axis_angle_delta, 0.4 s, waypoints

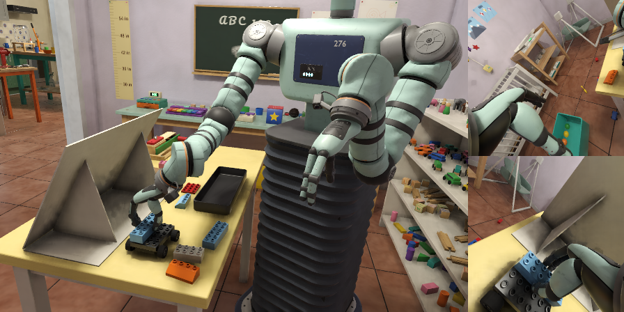R 554 -191 50, 0 0 -100, 39 -92 0, 26, tips 13 20 104, 18 58 105, 3 58 105. L 470 173 244, 0 0 -100, -100 0 0, 81, tips 13 10 103, 18 -89 104, 3 -90 105. Base. Camera 938 341 457, -75 -57 -33, -61 79 5

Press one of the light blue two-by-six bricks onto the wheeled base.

right position: 0.0 0.0 -0.1; rotation: 0.33 0.94 -0.10 0.2; gripper: 2.6; thumb: 0.0 -0.1 0.0; index: 0.0 0.1 0.0; middle: 0.0 0.1 0.0
left position: 0.1 0.0 0.0; rotation: 0.99 -0.14 0.04 0.1
base: 0.0 0.0 0.0
